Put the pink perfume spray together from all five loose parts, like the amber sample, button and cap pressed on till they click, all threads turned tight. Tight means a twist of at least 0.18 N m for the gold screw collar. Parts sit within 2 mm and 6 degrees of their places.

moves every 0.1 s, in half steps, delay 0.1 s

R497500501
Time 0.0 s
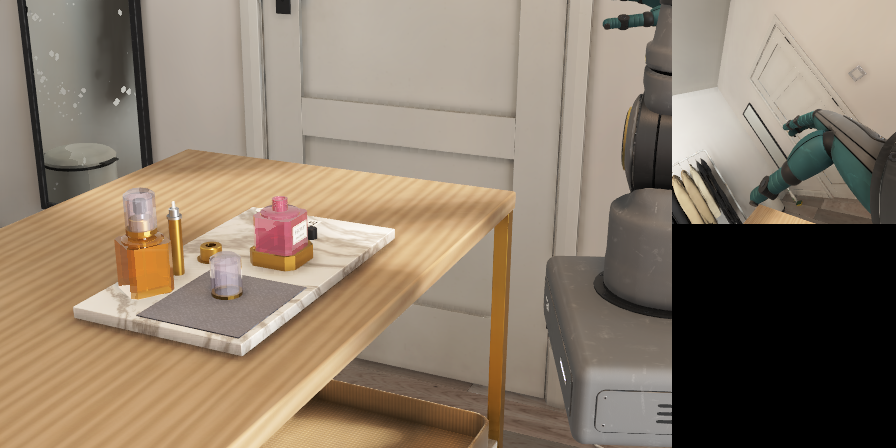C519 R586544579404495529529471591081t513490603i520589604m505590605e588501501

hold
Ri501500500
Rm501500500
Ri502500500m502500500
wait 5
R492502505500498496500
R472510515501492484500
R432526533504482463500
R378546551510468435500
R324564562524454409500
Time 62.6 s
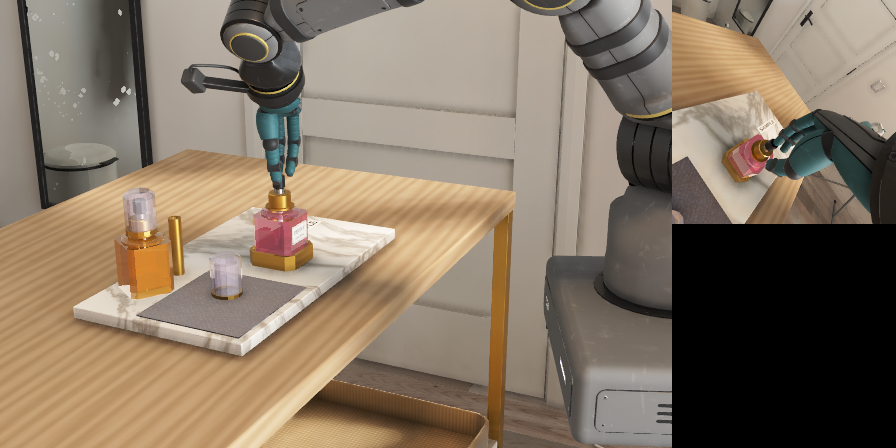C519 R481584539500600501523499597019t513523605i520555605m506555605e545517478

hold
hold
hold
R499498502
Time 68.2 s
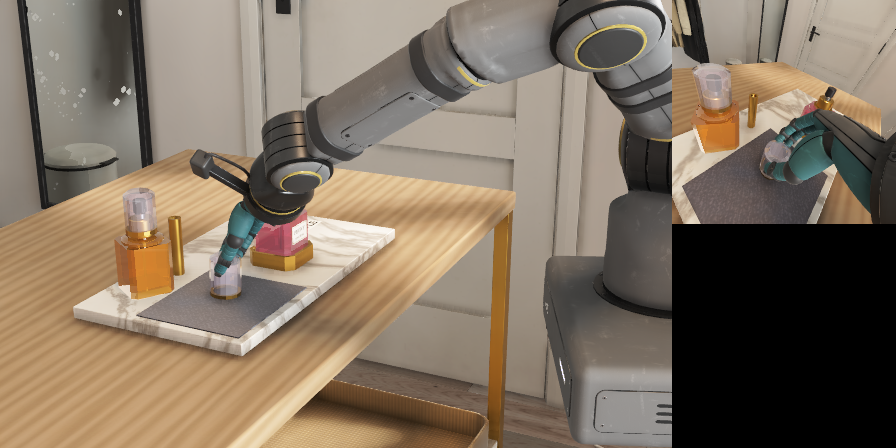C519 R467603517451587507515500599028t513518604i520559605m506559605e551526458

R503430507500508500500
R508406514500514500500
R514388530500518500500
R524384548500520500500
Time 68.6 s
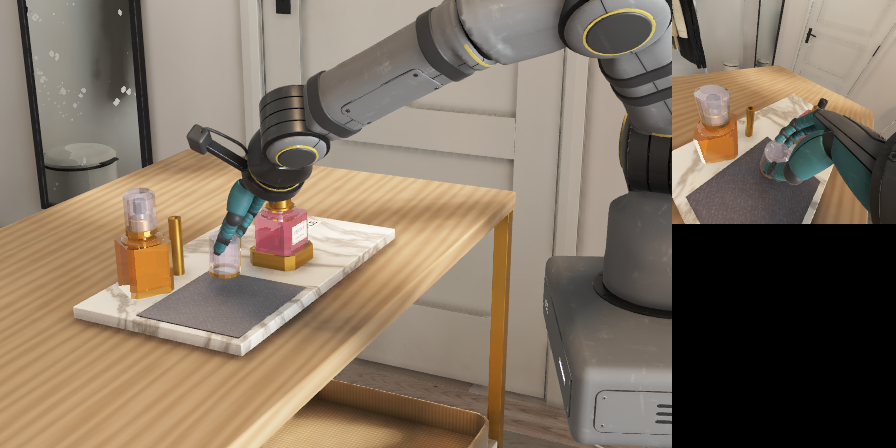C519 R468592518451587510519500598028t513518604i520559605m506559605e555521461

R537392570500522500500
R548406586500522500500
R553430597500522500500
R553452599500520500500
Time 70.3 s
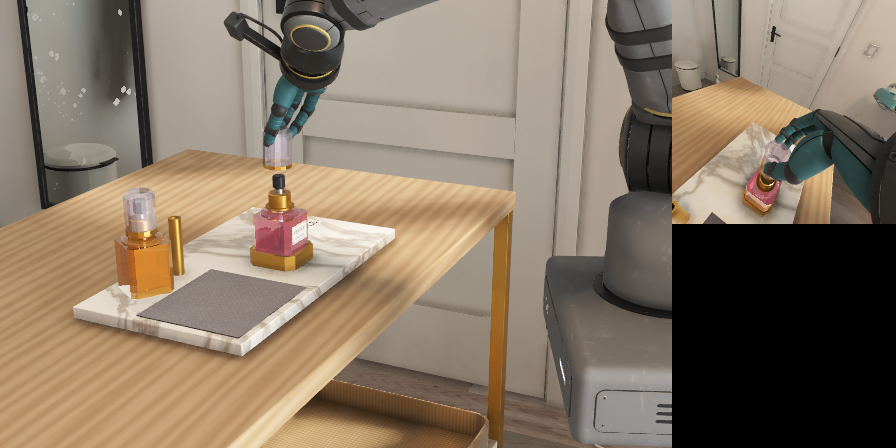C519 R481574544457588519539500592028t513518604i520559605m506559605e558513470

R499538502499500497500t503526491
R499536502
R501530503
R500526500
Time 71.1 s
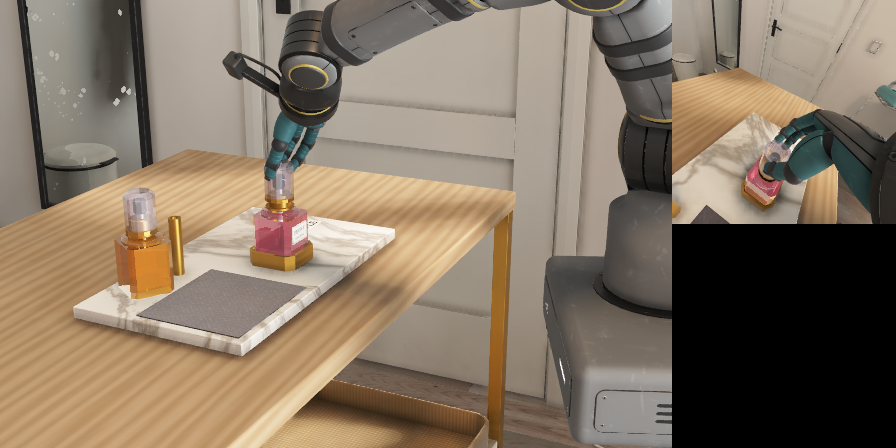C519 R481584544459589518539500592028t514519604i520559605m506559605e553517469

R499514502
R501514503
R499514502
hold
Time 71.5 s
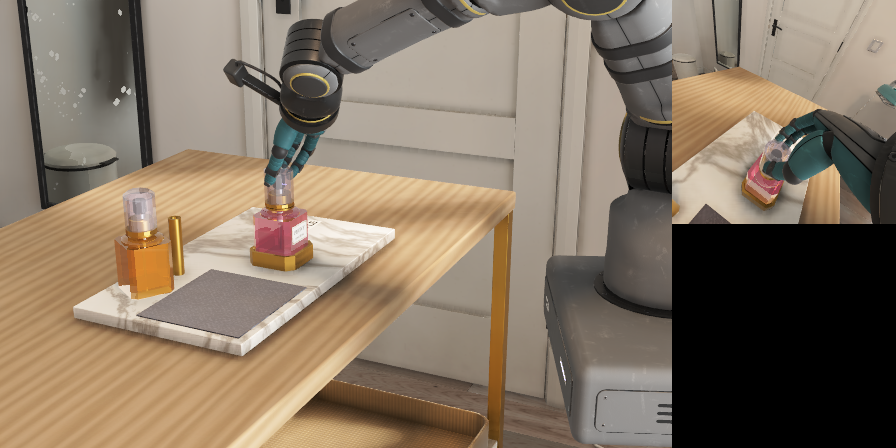C519 R481586544458589518539499592028t515518604i521559605m506559604e552517468

R499510502
R499504502
R499498502
R499492502
R499490502
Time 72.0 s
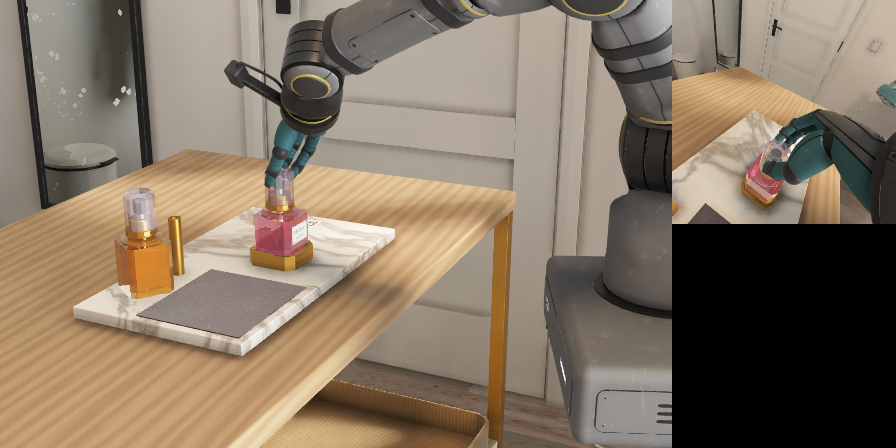C519 R481586544458589518539499592028t515518604i521559605m506559604e553517468

R499490502
hold
hold
hold
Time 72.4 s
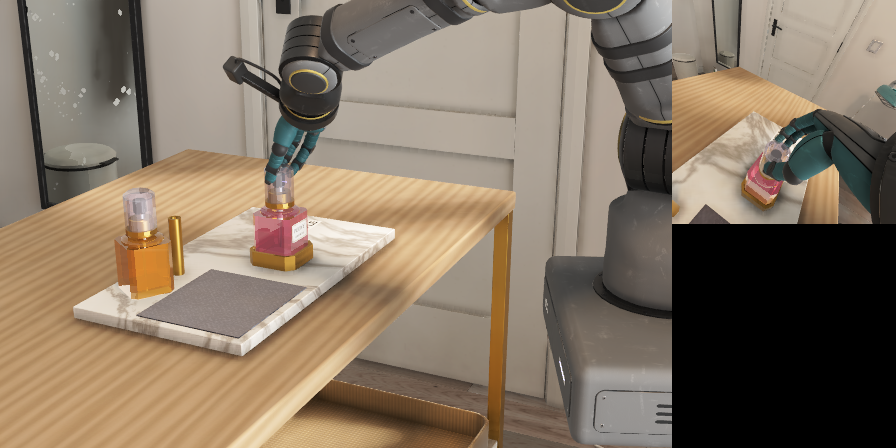C519 R481585544459589518539500592028t514518604i520559605m506559604e553517469

hold
R499500502
R499504502t501520494i498489497m499490497
Rt500507499i499496499m500497499
Rt500499500i500501500m500501500
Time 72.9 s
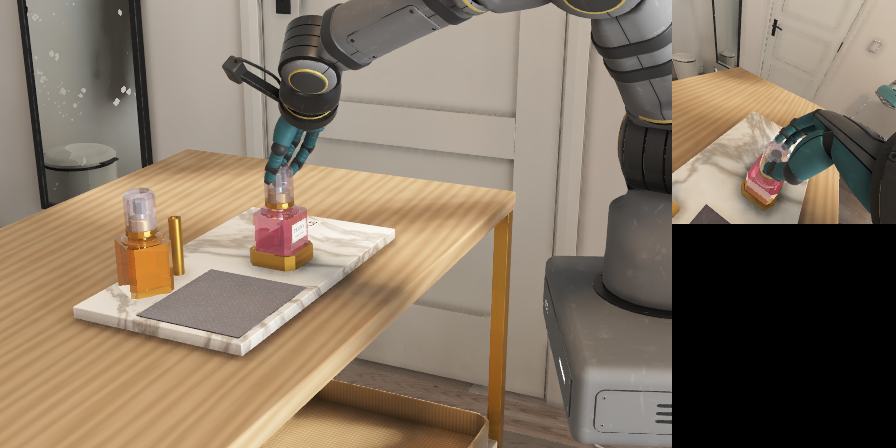C519 R481585544459589518539500592029t514518604i520559605m505559605e553517469

Ri500501500
Rt501499500i500502500m500502500
Rt501498500i500502500m500502500
Rt500495500i500506500m500506500
Rm500506500
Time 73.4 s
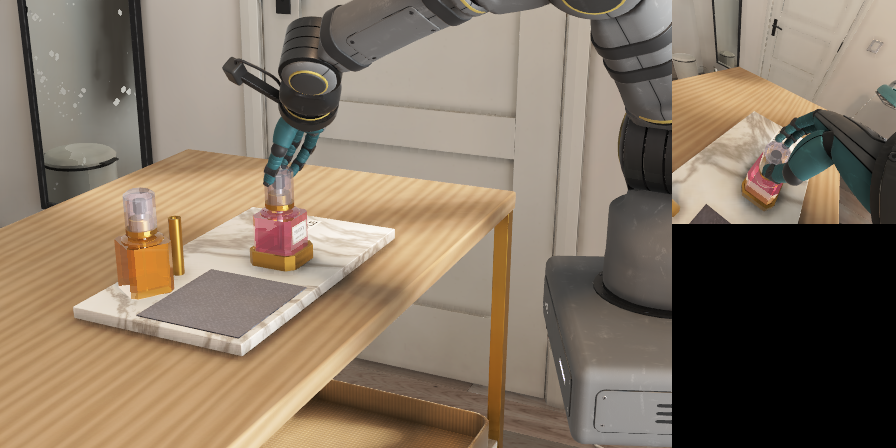C519 R481585544459589518539500592035t514515604i520562605m506562605e553517469

Rt499497500m500503500
Rt499500500m500501500
R502498501t499498500i500502500m500502500
R508484498t499494500i500507500m500507500
R516464493
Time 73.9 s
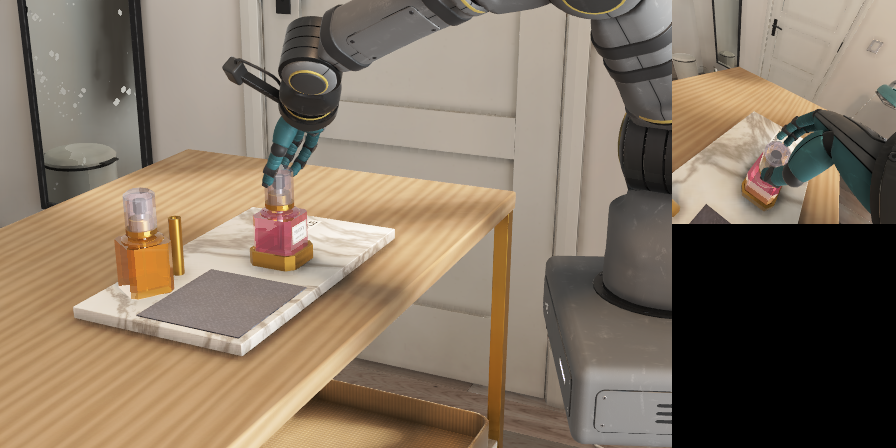C519 R481585544459589518539500592044t513511605i520567606m506568605e553517469

R527432486
R536404485501500503500t500498500
R541386483
R539382487502500504500e582468509
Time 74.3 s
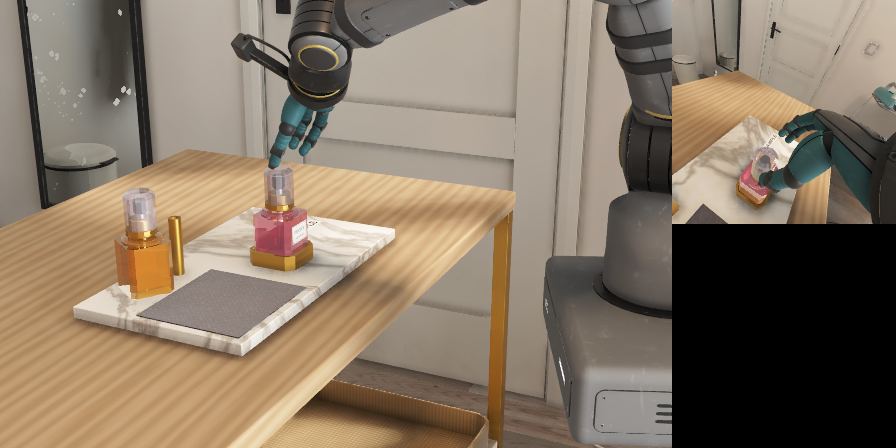C519 R485577542458589518539500592055t512506605i520573606m506573605e560513469

R530396490502500504500
R520418494
R511450497
hold
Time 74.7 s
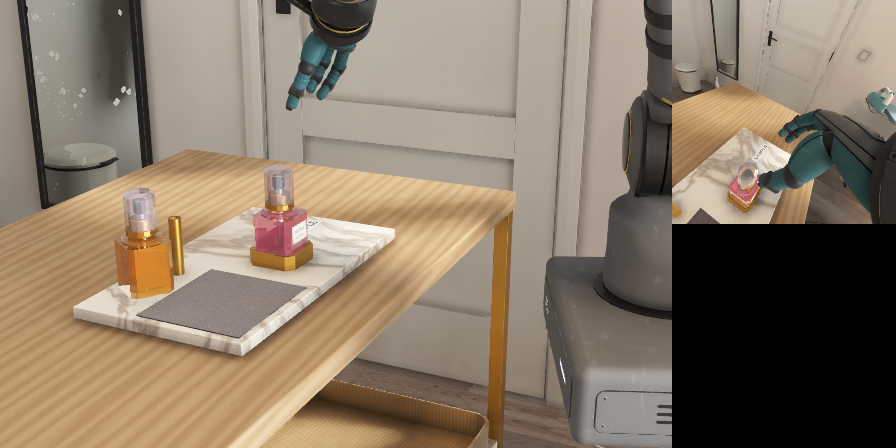C519 R490559540456588519539500592056t512505605i520573605m506573605e572509470

hold
R499498502
hold
hold
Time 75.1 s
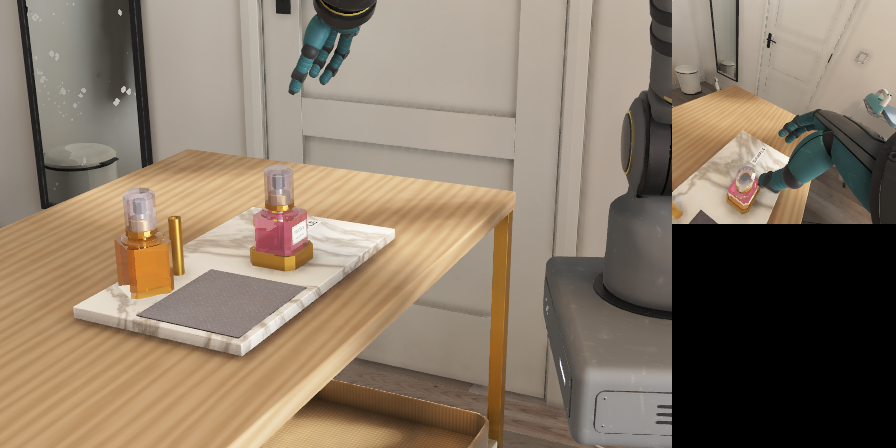C519 R490557540456588519539500592056t512505605i520573605m506573605e572509470

hold
hold
hold
hold
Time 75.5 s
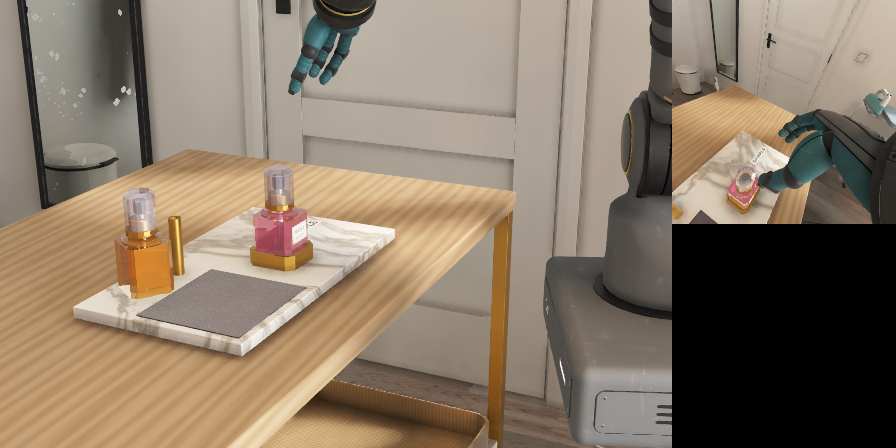C519 R490557540456588519539499592056t512505605i520573605m506573605e572509470

hold
hold
hold
hold
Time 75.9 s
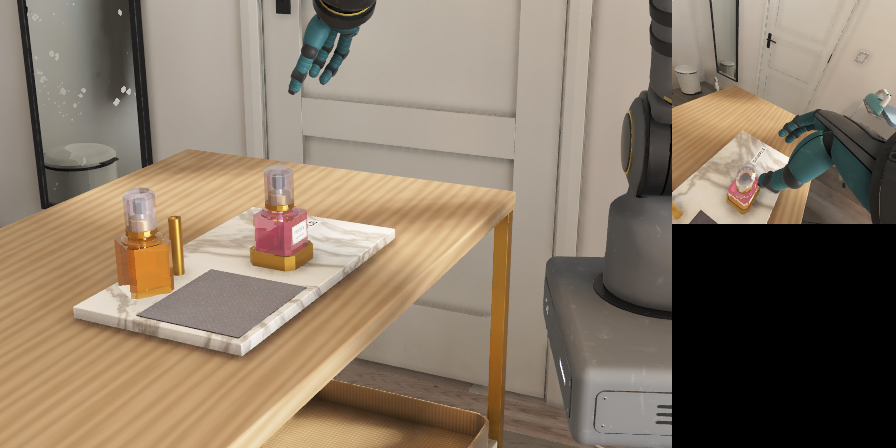C519 R490557540456588519539499592056t512505605i520573605m506573605e572509470

done
